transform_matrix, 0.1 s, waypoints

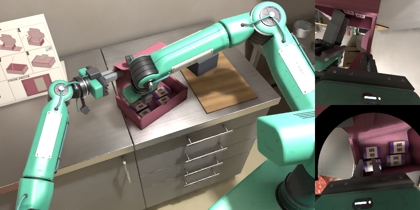R 597 48 82, 34 -1 -94, 2 -100 2, 26. L 677 62 174, 4 -98 -17, 100 4 3, 5. Base. Camera 48 333 786, 54 -36 -76, -60 -80 -4
right matrix: 0.942 0.023 0.335 0.597 0.028 -1.000 -0.011 0.048 0.335 0.020 -0.942 0.082; gripper: 0.026
left matrix: 0.024 0.999 0.040 0.677 0.174 0.035 -0.984 0.062 -0.984 0.031 -0.173 0.174; gripper: 0.005
base: 0.000 0.000 0.000

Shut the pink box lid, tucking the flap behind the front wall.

right matrix: 0.914 0.057 0.401 0.622 0.059 -0.998 0.007 0.029 0.401 0.017 -0.916 0.056
left matrix: 0.026 0.999 0.040 0.677 0.174 0.035 -0.984 0.062 -0.984 0.033 -0.173 0.174; gripper: 0.000
